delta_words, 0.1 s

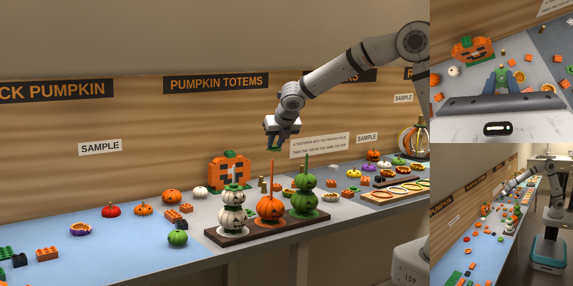R 201 337 1485, -14 78 60, 97 0 23, 23. Base. Camera 1334, 0 22 98, 100 -1 0

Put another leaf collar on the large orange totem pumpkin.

R left 10 up 25 near 58 ccw 6 close 5
